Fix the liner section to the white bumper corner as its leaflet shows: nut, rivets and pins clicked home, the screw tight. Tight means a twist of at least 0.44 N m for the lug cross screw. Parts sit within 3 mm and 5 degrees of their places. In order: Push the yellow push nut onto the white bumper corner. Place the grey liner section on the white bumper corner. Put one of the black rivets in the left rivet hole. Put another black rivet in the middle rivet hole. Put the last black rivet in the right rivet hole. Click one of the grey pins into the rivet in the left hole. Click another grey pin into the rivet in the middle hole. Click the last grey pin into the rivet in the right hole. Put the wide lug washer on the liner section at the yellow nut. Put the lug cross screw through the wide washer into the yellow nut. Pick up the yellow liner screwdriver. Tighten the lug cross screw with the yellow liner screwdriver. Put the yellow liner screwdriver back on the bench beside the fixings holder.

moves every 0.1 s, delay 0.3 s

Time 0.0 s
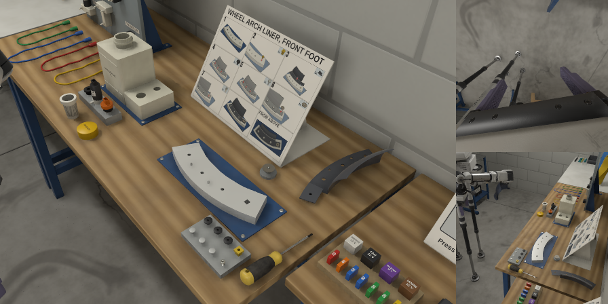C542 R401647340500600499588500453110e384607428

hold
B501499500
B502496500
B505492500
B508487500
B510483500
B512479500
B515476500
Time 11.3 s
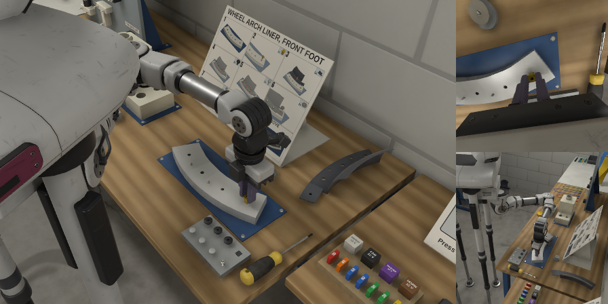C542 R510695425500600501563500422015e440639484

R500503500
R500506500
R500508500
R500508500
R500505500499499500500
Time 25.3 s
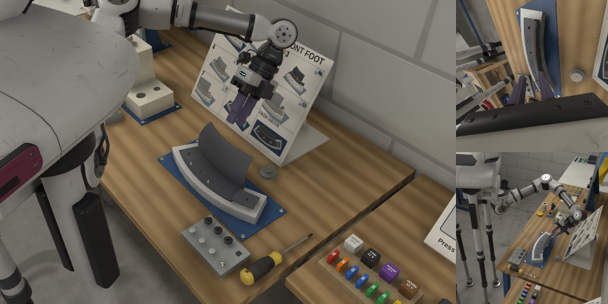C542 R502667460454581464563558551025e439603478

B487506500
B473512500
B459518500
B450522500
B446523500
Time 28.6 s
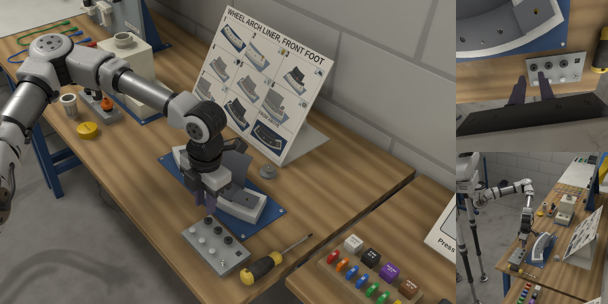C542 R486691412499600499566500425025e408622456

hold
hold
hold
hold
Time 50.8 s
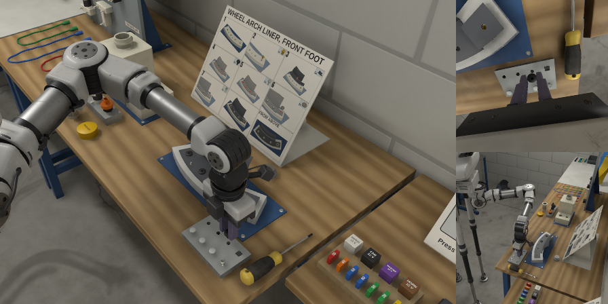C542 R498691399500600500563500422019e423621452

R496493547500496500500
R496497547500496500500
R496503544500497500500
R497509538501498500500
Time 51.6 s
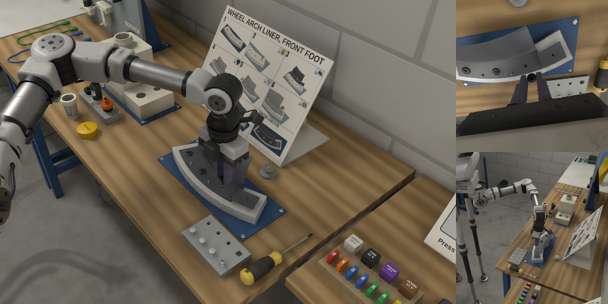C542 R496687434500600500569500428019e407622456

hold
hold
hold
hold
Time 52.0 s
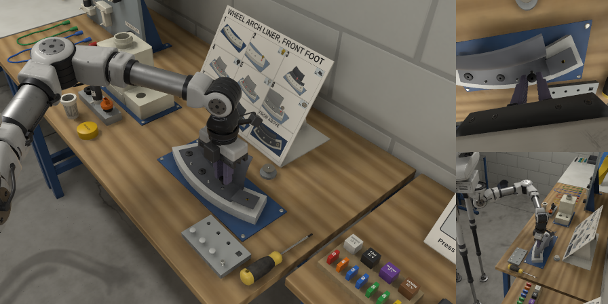C542 R496690436500600500569500428019e407623456

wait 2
R500505500
R499510500
R499511500
R500508500
R500504500
hold
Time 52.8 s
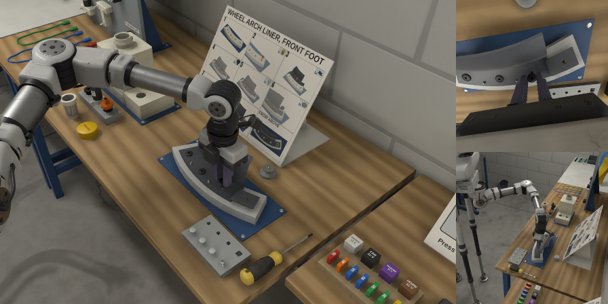C542 R495693436500600500569500428019e407624456

hold
R500504500
R500508500
R500510500
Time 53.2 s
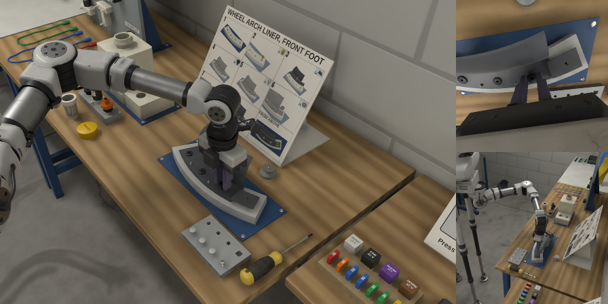C542 R495694436500600500569500428019e407625456

R500509500
hold
hold
hold
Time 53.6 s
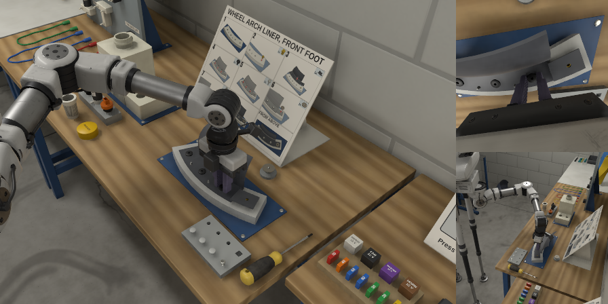C542 R495697436500600500569500428019e408627457

R501501500500500500500
R501499500
hold
R501498500
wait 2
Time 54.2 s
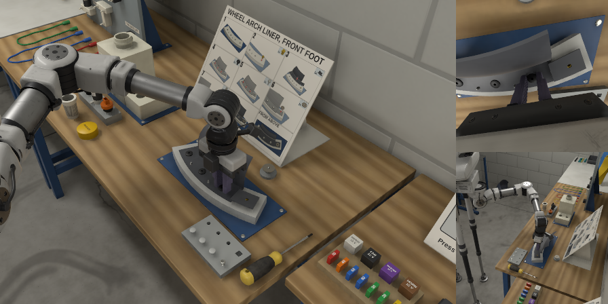C542 R495698436500600500569500428019e407627457

R500500500
hold
hold
hold
R500500500500500500514
R500500500500500500508
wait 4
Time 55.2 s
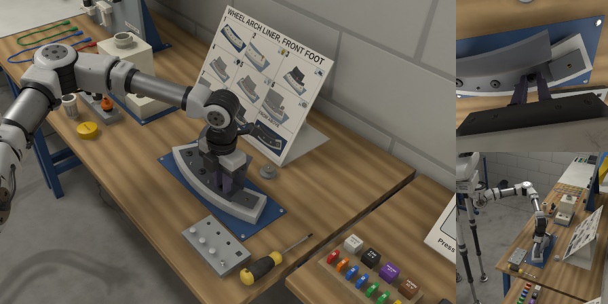C542 R495698436500600500569500428019e407627457

hold
hold
hold
hold
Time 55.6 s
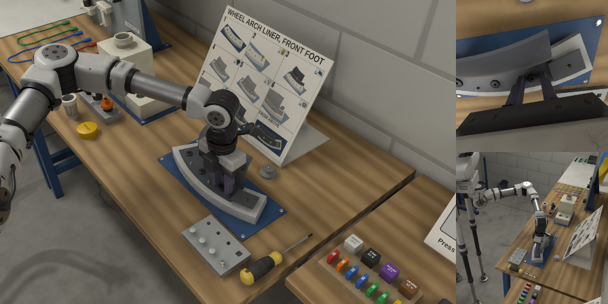C542 R495698436500600500569500428027e407627457

R500488499
R498477495
R490477481500501500500
R482485466500503500500
R477493457500504500500
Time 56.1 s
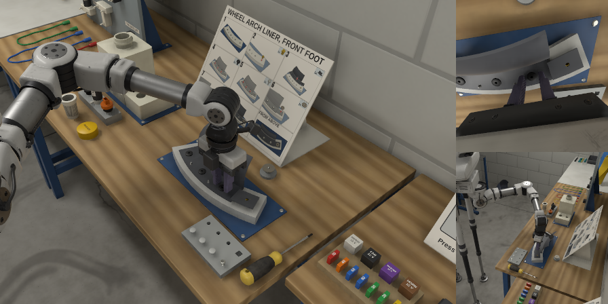C542 R495693435500600500569500428027e407624456

R476498453500504501500
R475501453500504501500
R477503457499503500500
R484509471499502500500
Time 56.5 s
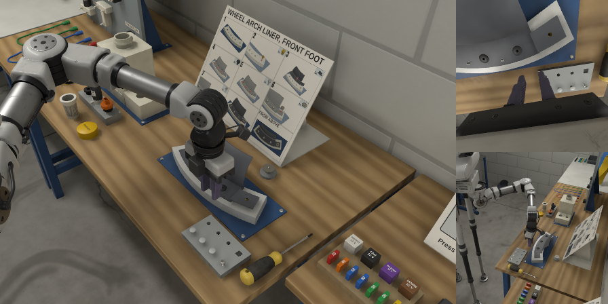C542 R486689418500600500565500424027e404620456

R492514485
R497511494
R499504498
hold
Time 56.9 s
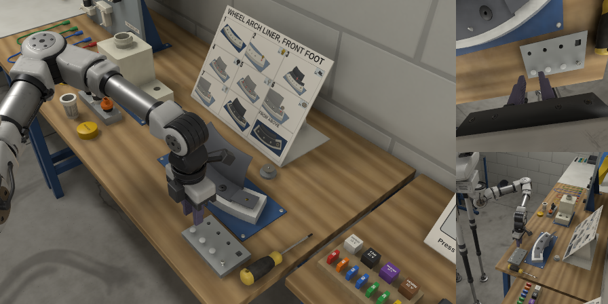C542 R479692405500600500563500422027e404620456

R500500500
hold
hold
hold
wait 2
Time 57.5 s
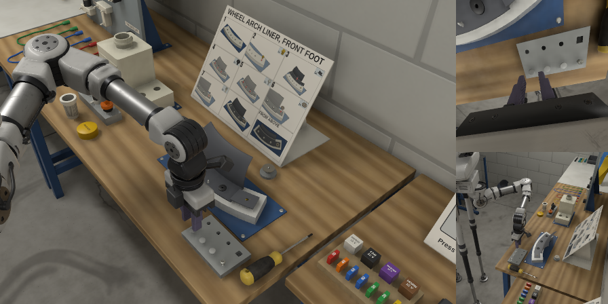C542 R478693405500600500563500422027e404621456

R501507501
R501513501
R500515501
R500513500
R500508500
R500503500
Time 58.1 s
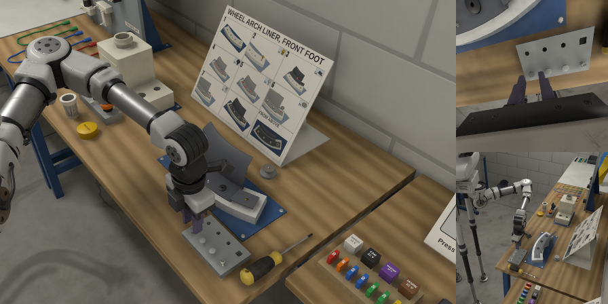C542 R479697405500600500563500422027e405623457

hold
hold
R500500500500500500473
hold
hold
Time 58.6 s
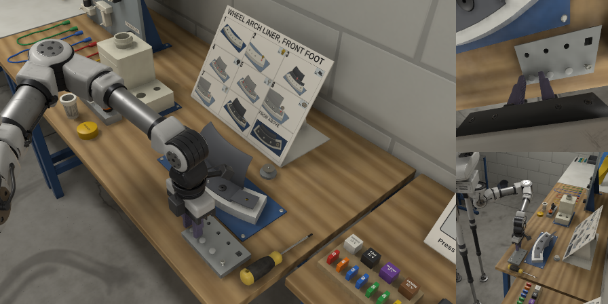C542 R479699405500600500563500422027e405624457

hold
hold
hold
hold
hold
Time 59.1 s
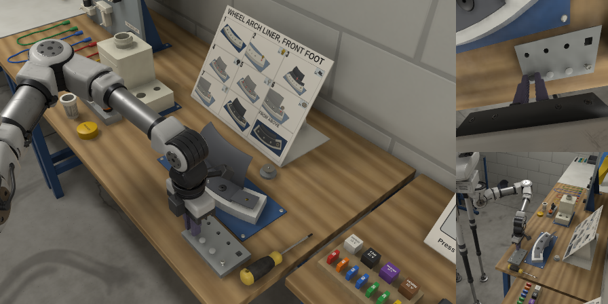C542 R479699405500600500563500422012e405624457

R500498500
R500495500
R500492500
R500489500
R500483500
R500478504
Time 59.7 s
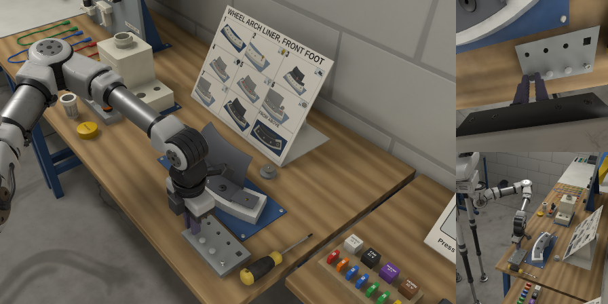C542 R479697405500600500563500422012e405623457

R498474515500501500500
R497473528500502500500
R496483540500503500500
R495494548500503500500
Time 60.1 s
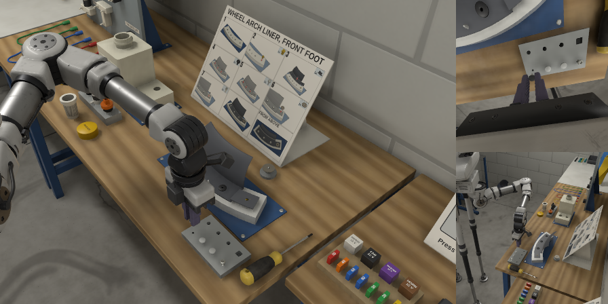C542 R478689408500600500562500422012e402619456

R495500551500503501500
R495500551500504501500
R495500550500504500500
R494500551501504499500
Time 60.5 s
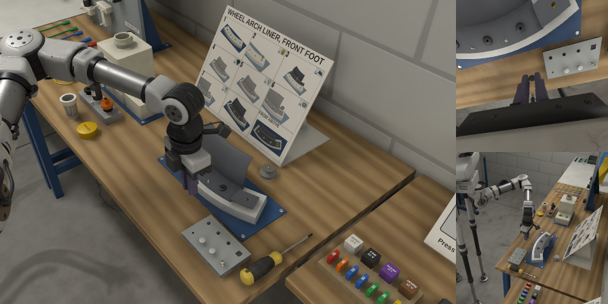C542 R477684427500600499559500419012e391619457

R494500551501503500500
R495500550501503500500
R496502548501503500500
R496505543
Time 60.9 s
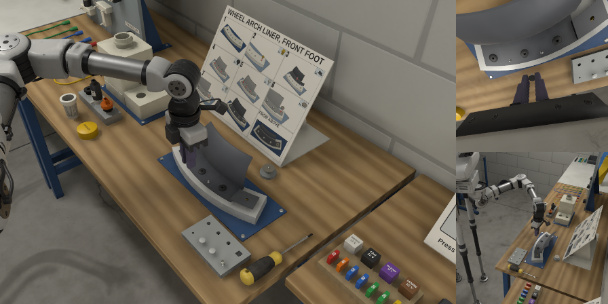C542 R474684449500600499554499416012e384621456

R497510529500501500500
R499514514500501500500
R500510504
hold
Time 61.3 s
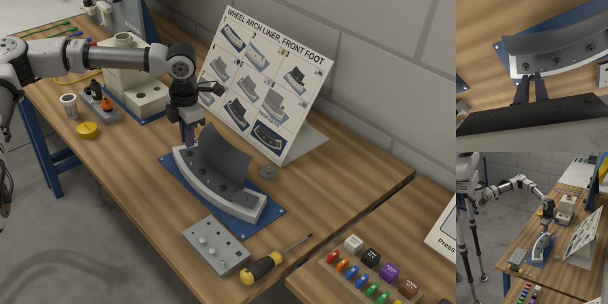C542 R473686466500600499551499414012e383624457

hold
hold
hold
hold
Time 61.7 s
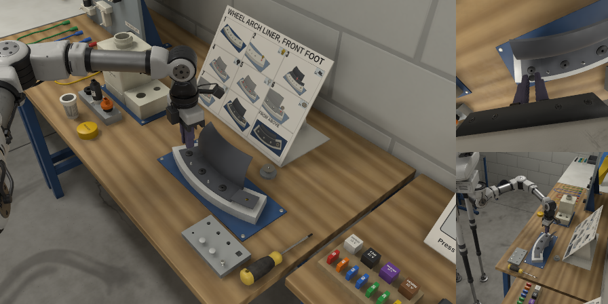C542 R473689467500600500551500414012e383625457

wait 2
R500506501
R501510502
R501511501
R500508500
R500504500
hold
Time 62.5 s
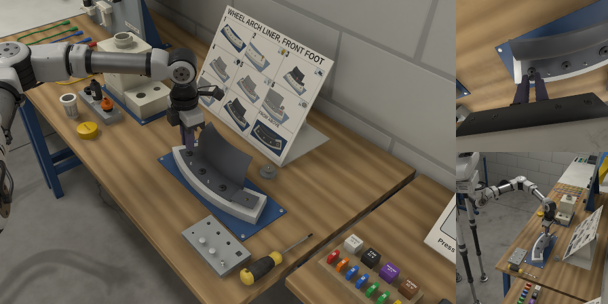C542 R473692468500600500551500414012e383626457

R500501500
hold
hold
hold
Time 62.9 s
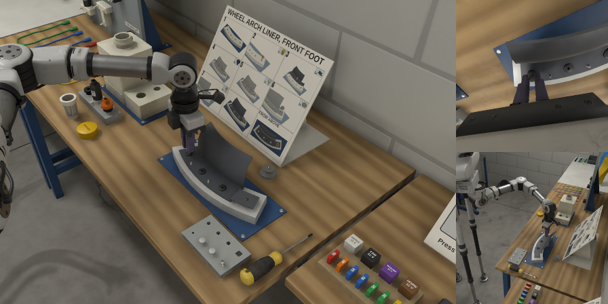C542 R473693468500600500551500414012e383627457

R500503500
R500506500
R500508500
R500510500
R500509499
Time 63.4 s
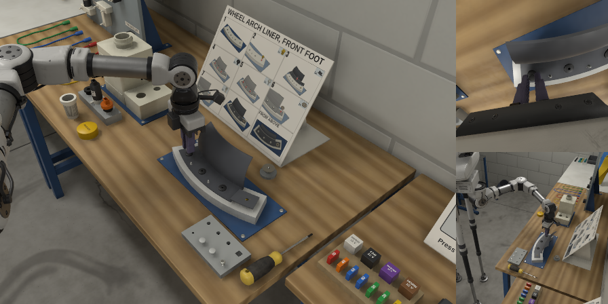C542 R473694468500600500551500414012e383627457

R500510499
R500510499
hold
hold
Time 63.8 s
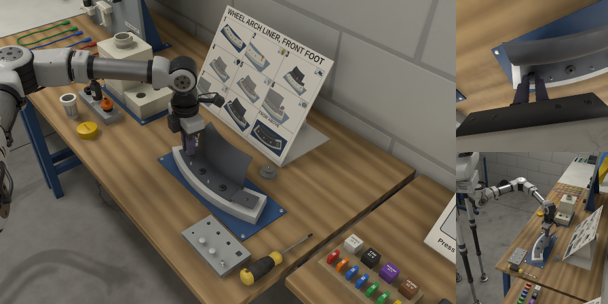C542 R473696468500600500551500414012e383628457

R500503500500500500515
R500501499500500500514
R500500499
hold
hold
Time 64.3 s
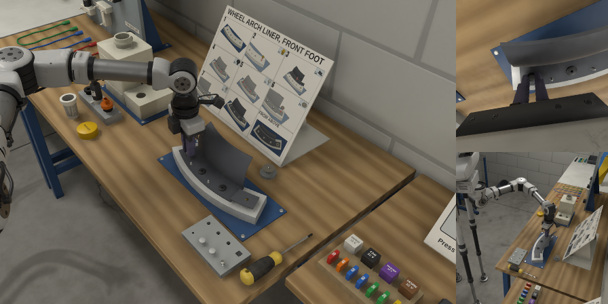C542 R473697468500600501551501414020e383628457

hold
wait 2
R500489499
R501479494
R504478478500499500500
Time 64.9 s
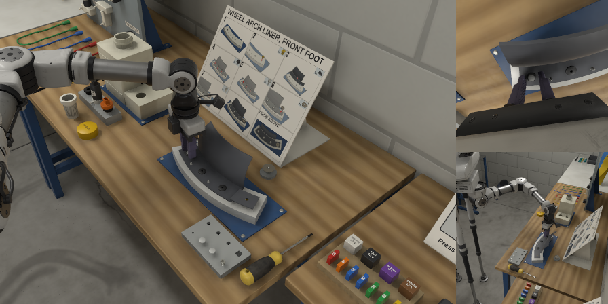C542 R473697467500600500551500414026e383628457

R507485461500498500500
R509493451500497500500
R509498447499497500500
R509500446499497500500
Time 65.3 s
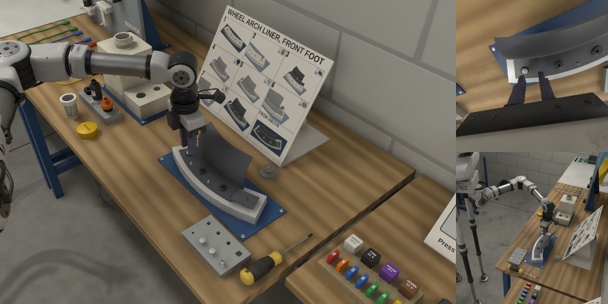C542 R475689459500600501552500415026e384624457

R509500446500497500500
R509500447500496500500
R509500447499496500500
R509500447499497500500
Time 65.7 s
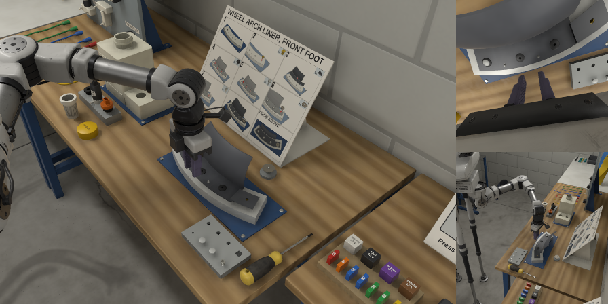C542 R478688436500600501556500417026e390622457

R509501447500497500500
R509502449500497500500
R508505453499498500500e535504495
R506510468499499500500
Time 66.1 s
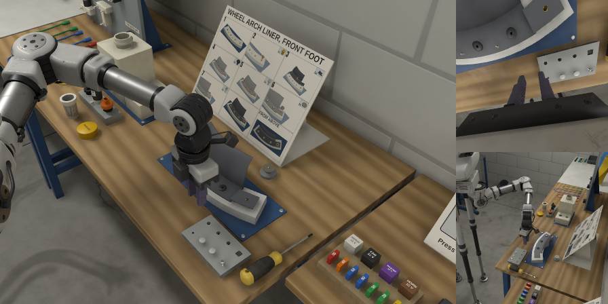C542 R482688413500600501561500420026e402620456

R503514483
R501510494
R500504498
hold
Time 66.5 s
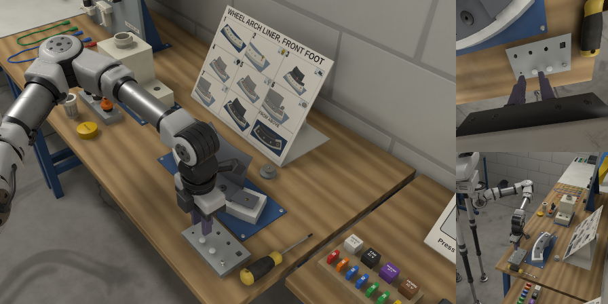C542 R484692399500600500562500422026e414622455

hold
R500500500500499500500
hold
R500500500500500500500
hold
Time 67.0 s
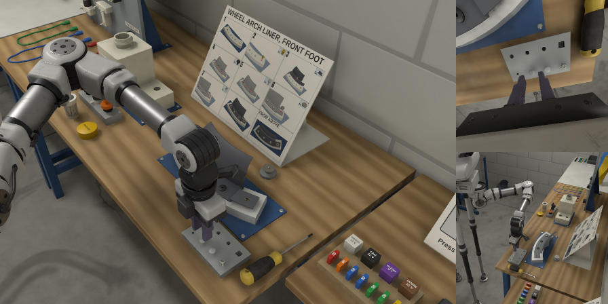C542 R484693398500600500563500422026e414622455

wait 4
R500506500
R499513500
R499516500
R500513500
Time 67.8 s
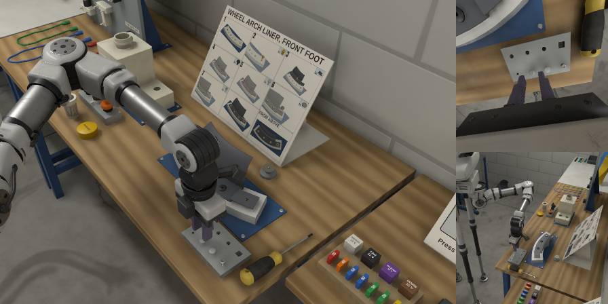C542 R484694398500600500563500422026e414623455

R500508500
hold
R500500500
hold
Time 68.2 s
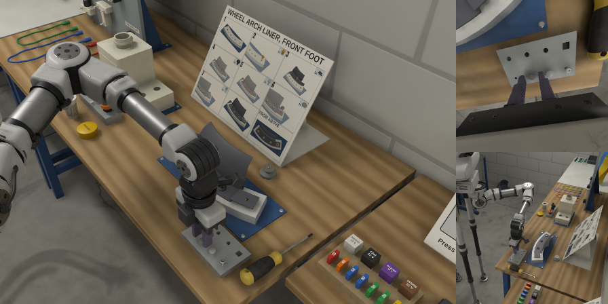C542 R484699398500600500563500422026e415625455

R500500500500500500474
R500500500
hold
hold
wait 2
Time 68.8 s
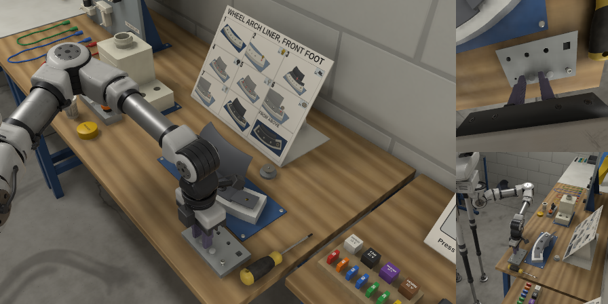C542 R484699398500600500563500422014e415625455

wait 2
R500498500
R500496500
R500492500
R500489500
R500483501
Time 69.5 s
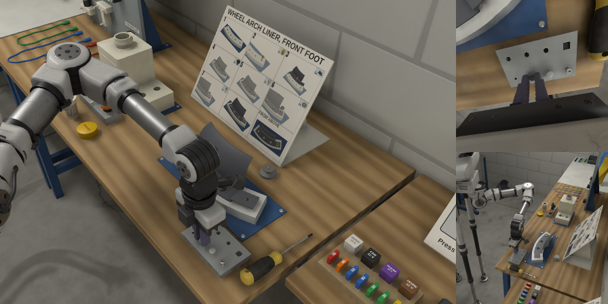C542 R484699398500600500563500422012e415625455

R500479506
R499480520
R499483535
R498486545500501500500
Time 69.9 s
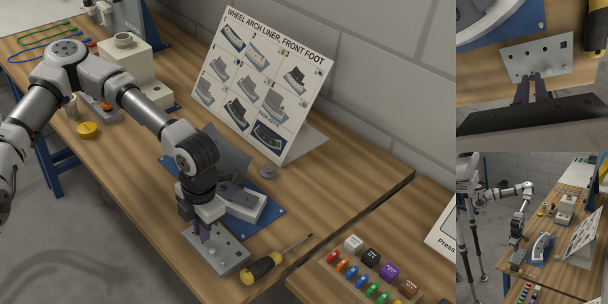C542 R484693398500600500563500422012e413621455

R498489548
R497492549
R498495550500501500500
R498498550
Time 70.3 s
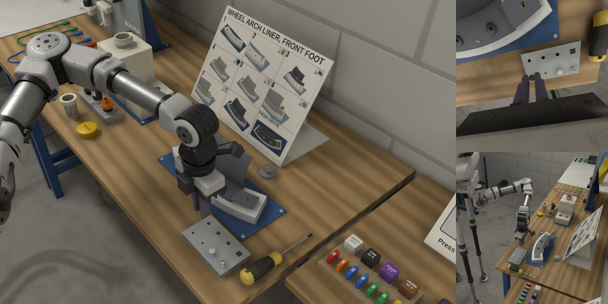C542 R484686414500600500562500421012e402620456

R498500550501501500500
R498502548
R498504542
R499510528
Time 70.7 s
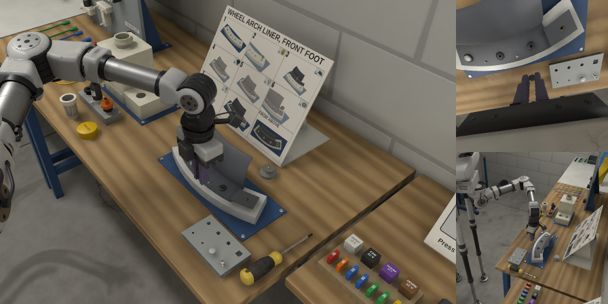C542 R483684435500600499561499421012e394621457

R500514513
R500511503
hold
R500500500
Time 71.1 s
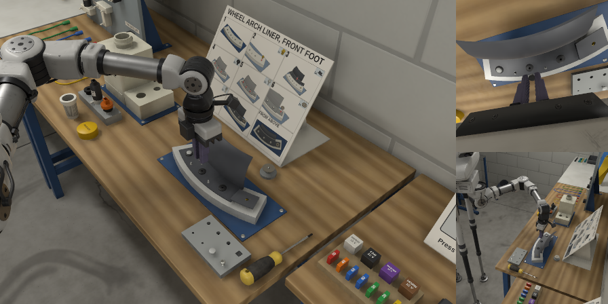C542 R482687450500600500561500421012e392624457

hold
hold
hold
hold
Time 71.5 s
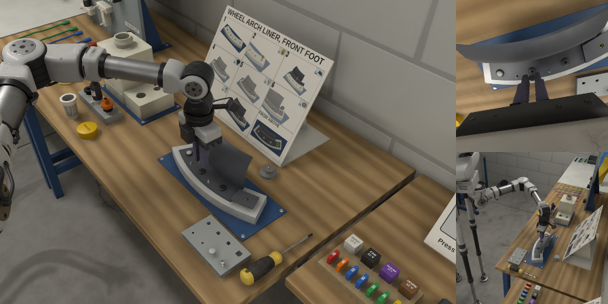C542 R482689451500600500561500421012e392624457

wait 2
R499505500
R499510499500501500500
R500511499
R500508500
R500505501
hold
